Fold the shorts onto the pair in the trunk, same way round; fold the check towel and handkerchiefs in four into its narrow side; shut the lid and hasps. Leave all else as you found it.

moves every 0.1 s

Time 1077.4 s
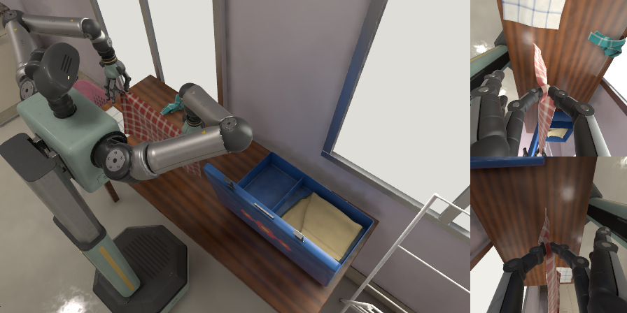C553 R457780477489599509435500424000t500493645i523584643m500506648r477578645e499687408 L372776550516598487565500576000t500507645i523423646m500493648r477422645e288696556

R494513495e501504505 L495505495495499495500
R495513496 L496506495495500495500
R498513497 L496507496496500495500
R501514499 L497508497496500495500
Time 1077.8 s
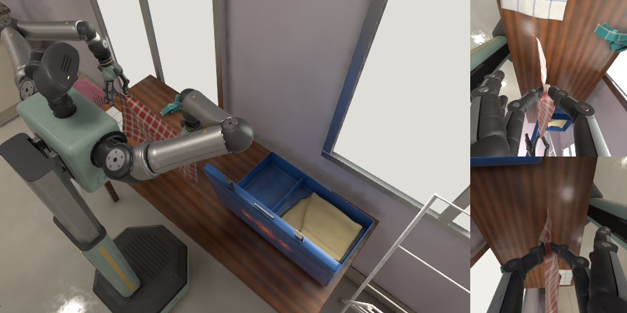C553 R456786475489599509435500424000t500493645i523584643m500506648r477578645e499690410 L371779549524595480565500576000t500507645i523423646m500493648r477422645e281702553

R503514502 L498509498496500495500
R504514504 L498510498496500495500
R505514506 L498511499495500495500
R506512506 L499510499495500494500
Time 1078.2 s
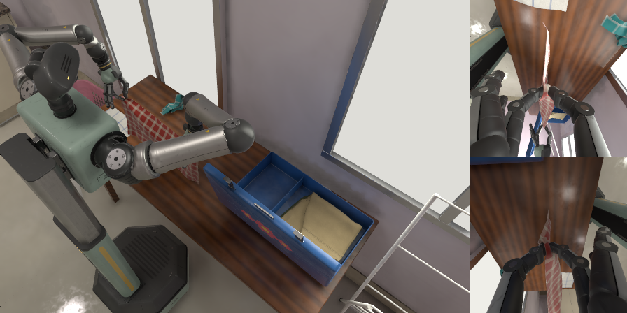C553 R457793478489599509435499424000t500493645i523584643m500506648r477578645e500693413 L370784548531591473565500576000t500507645i523423646m500493648r477422645e276708551

R507511507 L499511499496500495500
R507510507 L500513501498500497500
R508509508 L503515503e505506504
R509508509e499502509 L506516505e508503508
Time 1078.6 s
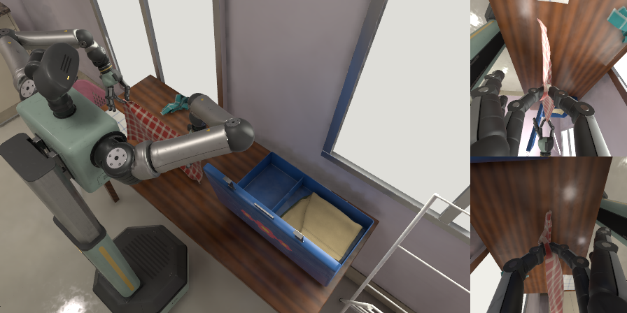C553 R461797482489599509435500424000t500493645i523584643m500506648r477578645e501696416 L371790549536588470565500576000t500507645i523423646m500493648r477422645e275712551

R509508509 L507517507
R509508510 L508515509500500499500
R509509509 L508514509
R508508509 L510511510
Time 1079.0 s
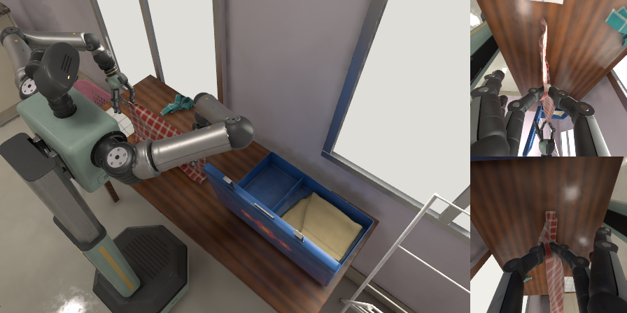C553 R465801486489599509435499424000t500493645i523584643m500506648r477578645e501698419 L375797553536588469565500576000t500507645i523423646m500493648r477422645e280712554

R508509508 L510510511
R508509508 L511510512
R508510508 L512510512
R508510508 L511510512
